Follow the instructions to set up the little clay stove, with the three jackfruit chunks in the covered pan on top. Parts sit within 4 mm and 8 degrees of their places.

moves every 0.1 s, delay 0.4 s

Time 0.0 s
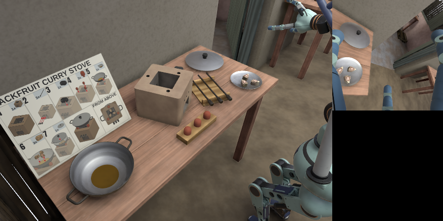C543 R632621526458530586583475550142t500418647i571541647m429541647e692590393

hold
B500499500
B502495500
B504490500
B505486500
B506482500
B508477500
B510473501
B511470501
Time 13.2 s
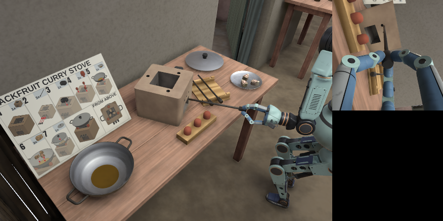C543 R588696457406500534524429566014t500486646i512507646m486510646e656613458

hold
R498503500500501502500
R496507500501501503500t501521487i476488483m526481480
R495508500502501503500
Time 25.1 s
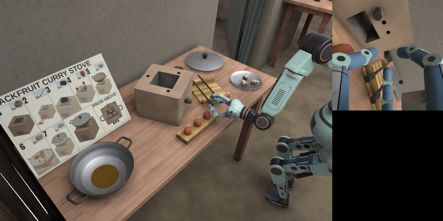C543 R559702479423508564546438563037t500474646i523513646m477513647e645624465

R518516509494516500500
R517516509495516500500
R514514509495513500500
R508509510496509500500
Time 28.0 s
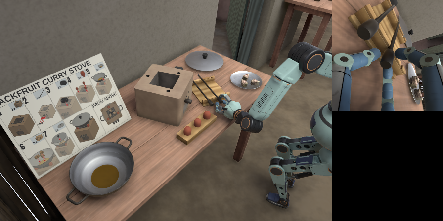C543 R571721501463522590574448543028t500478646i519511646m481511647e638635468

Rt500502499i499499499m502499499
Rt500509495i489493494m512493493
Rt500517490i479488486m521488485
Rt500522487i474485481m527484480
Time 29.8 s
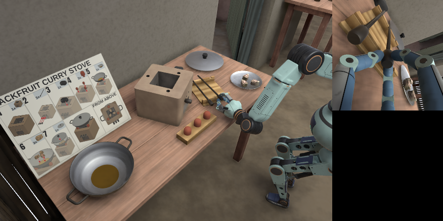C543 R571715502462511592576447538015t500484646i513507646m488508646e637636467

R531488467505483498500
R532488465505483498500
R530487466505483498500
R525488469505482498500
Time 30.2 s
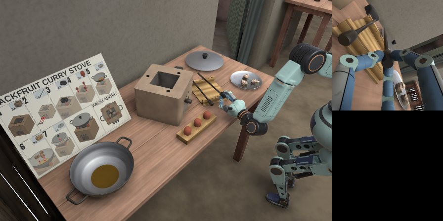C543 R574709498454501589574445539014t500485646i513507646m488508646e639633466

R519489472506482498500
R511490475506482497500
R504491478505483498500
R499492483504484498500
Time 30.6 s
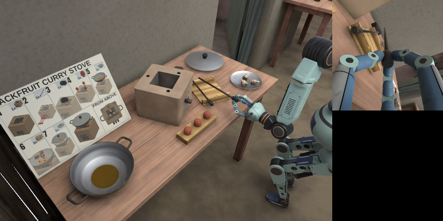C543 R588703481430497571557439555014t500485646i513507646m488508646e649621458

R495493487504485498500
R494495491503488499500i475487482m523482482
R495496495502493500500
R497498498502496500500
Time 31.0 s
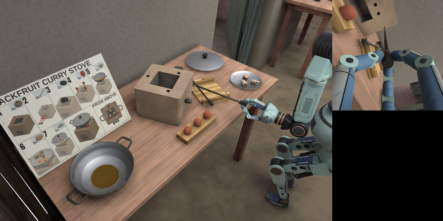C543 R592699470413496549539433563014t500485646i513507646m488508646e653616458

hold
hold
R498504501500499501500
R497507501500498502500
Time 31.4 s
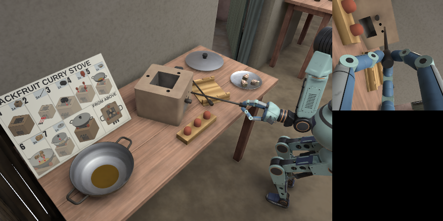C543 R590697466407496536528430566014t500485646i513507646m488508646e653615461

R497505500
R499502500
hold
hold
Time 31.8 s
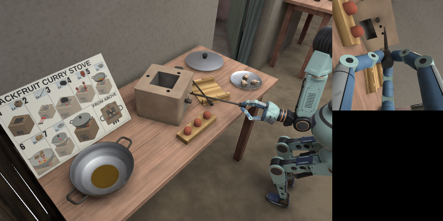C543 R589699466406496534527430566014t500485646i513507646m488508646e651617462

hold
R499501500
R499503500
R499505500
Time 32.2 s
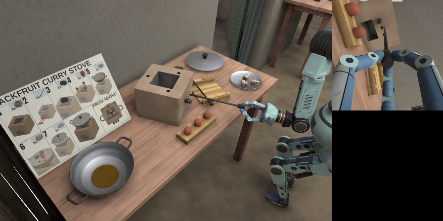C543 R589699466406495533527430566014t500485646i513507646m488508646e651617462

R499505500
R498504500
R498503501
R497502501
R496501501i474488482m523481482
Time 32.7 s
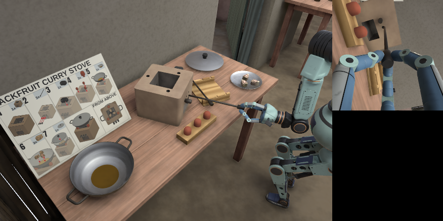C543 R588701466406495533527430566014t500485646i513507646m488508646e649619461

R495501502
R496500502
R496500502
R495500502
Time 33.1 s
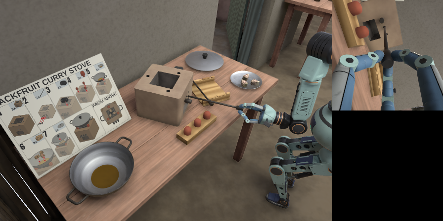C543 R587702466406495533527430566014t500485646i513507646m487507646e648620461

R495500502501499500500i477485482m525484481
R496499501
Ri480483483m527486481
R499500500
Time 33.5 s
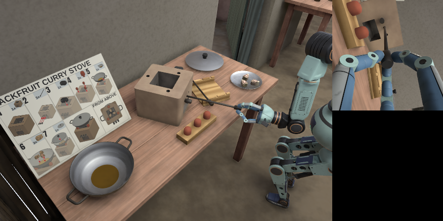C543 R585703467406495533527430566014t500485646i510509645m485505646e648620463

Ri480483483m527487482
hold
R499499501
R491499504499500499500i481482483m528487481
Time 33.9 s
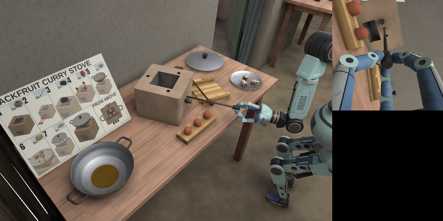C543 R584703467405495532526429566014t500484646i509509645m485505646e648620463

R481500507499500498500
R474500509499500497500
R471500511499500497500
R469499511498500496500
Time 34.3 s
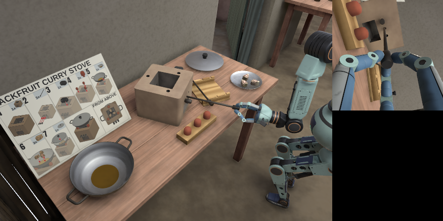C543 R582703468405496532526429566014t500484646i510509645m485505646e648620464

R469499512498500496500t499520489i481481483m528488481
R470500511498499496500
R469500512498499496500
R469500511499500495500
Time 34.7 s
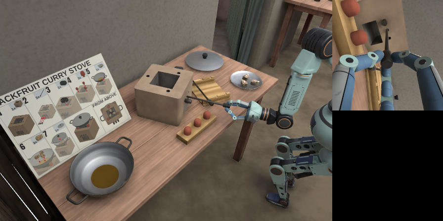C543 R569703473406501533523429567014t500484646i510508645m485505646e647619470

R470500511499500495500
R475500509498500496500t499521488i477486483m524485483
R481500507
R490500504t499519489i478489486m519486486
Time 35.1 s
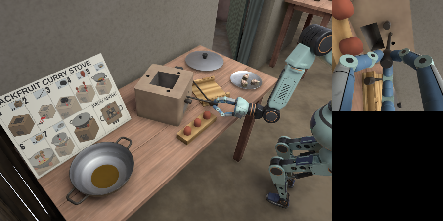C543 R557703477406506533519430569014t500484646i513506645m488507646e646619475

R497501501500499499500t499516492i483491490m514488490
Rt499516492i483492490
Rt499516492m514488490
Rt499516492m515487490
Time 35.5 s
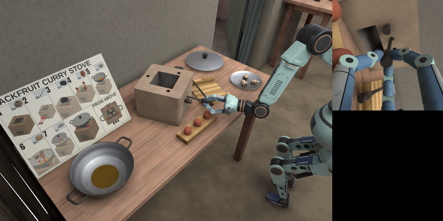C543 R547703481406511533516430570014t500484646i514505645m489508645e645620478

hold
R500500501499500499500
R499500502499499499500
R498500503500498499500
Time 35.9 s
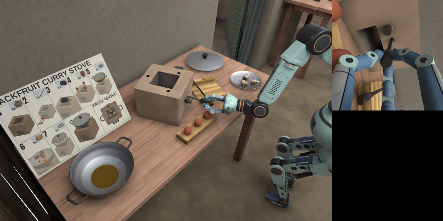C543 R547703481406511532515430570014t500483647i513505645m488507646e645620478

R497500504t499517491i484492491
R496500503
R496500502
R495500502
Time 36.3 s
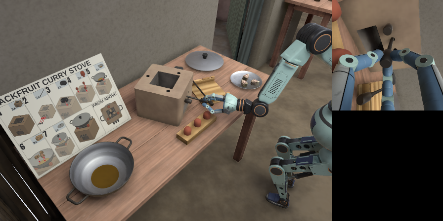C543 R547703481406512531514430570014t500483647i513506645m488507646e645619479

R500500500
Rt499519490i483490491m519486487
Rt499519490i483490490
Rt499519490m519485486
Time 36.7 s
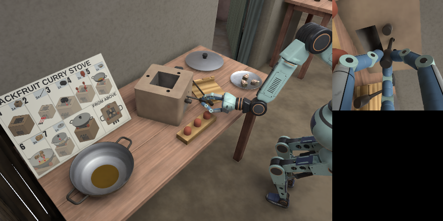C543 R546703482406512530513430570014t500483647i512506644m487507646e645620480

Rt499519490
hold
Rt499518490i484490491m518486487
R500500501t499517491i486492492m516487488
R500499502
hold
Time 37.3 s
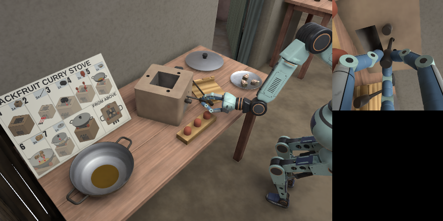C543 R546703482406512530513430570014t500483646i512506645m487506646e645620480

R499501501
R499502500
R498503498t499518491i485491492m518486488
R498502497t499517491i487491493m517487488
R498499497t499519489i484490491m519485486
